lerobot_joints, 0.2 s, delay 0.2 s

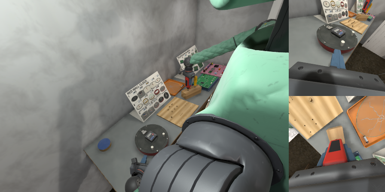R joints 49 86 -77 101 80 -63 -51, 581 -679 160, 0 -1 -100, 93 -37 0, 42. L joints -22 33 -23 126 58 -35 135, 449 86 88, 46 -78 -43, -86 -51 0, 0. Torso joints 895. Base. Camera 68 314 888, 61 -52 -60, -72 -67 -16
{"right_j1.pos": 49.2, "right_j2.pos": 85.5, "right_j3.pos": -77.0, "right_j4.pos": 101.2, "right_j5.pos": 80.5, "right_j6.pos": -63.3, "right_j7.pos": -50.8, "right_grip.pos": 38, "left_j1.pos": -22.0, "left_j2.pos": 33.0, "left_j3.pos": -22.5, "left_j4.pos": 126.2, "left_j5.pos": 57.9, "left_j6.pos": -34.8, "left_j7.pos": 135.3, "left_grip.pos": 0, "t1.pos": 894.5, "forward.pos": 0.0, "left.pos": 0.0, "turn_left.pos": 0.0}

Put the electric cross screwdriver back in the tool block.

{"right_j1.pos": 49.2, "right_j2.pos": 85.5, "right_j3.pos": -77.0, "right_j4.pos": 101.0, "right_j5.pos": 81.1, "right_j6.pos": -63.3, "right_j7.pos": -51.2, "right_grip.pos": 65, "left_j1.pos": -21.9, "left_j2.pos": 33.0, "left_j3.pos": -22.5, "left_j4.pos": 126.2, "left_j5.pos": 58.0, "left_j6.pos": -34.8, "left_j7.pos": 135.3, "left_grip.pos": 36, "t1.pos": 894.6, "forward.pos": 0.1, "left.pos": 0.0, "turn_left.pos": 0.0}
